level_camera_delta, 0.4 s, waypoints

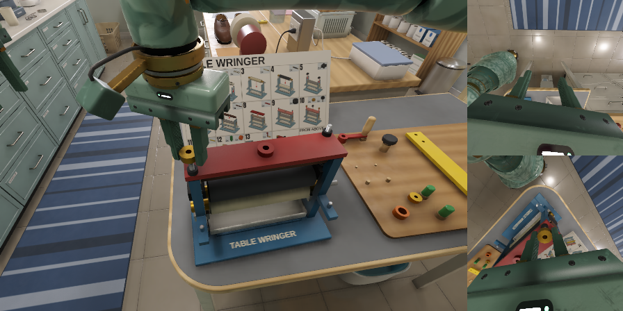R -64 231 233, 0 100 0, -95 0 33, 26. L -414 213 369, -1 100 0, 7 0 100, 54. Base. Head 7 45. Camera 500, 0 71 70, 100 0 0

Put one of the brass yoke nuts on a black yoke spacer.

R500502500500500500490 L500500500 B500500500 E500500
